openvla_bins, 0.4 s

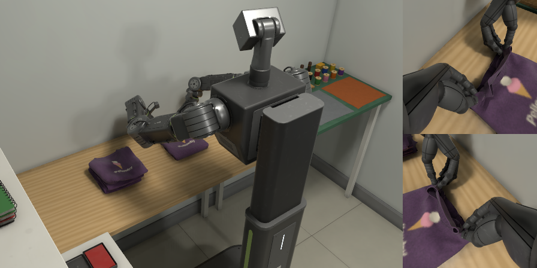R -74 -36 1982, 19 98 -6, -86 19 47, 0, tips 13 34 104, 17 47 105, 3 47 105, -11 42 102, -23 43 92. L -178 6 1918, 52 84 14, 2 15 -99, 0, tips 13 -35 103, 18 -47 105, 4 -48 104, -11 -43 103, -23 -44 92. Base. Camera 1181, 3 -81 -59

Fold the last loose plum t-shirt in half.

124 126 129 160 114 99 35 127 116 131 128 136 130 128 134 129 128 133 128 128 134 128 128 125 132 122 132 172 39 126 146 134 129 116 131 127 121 130 128 121 128 128 122 128 128 128 128
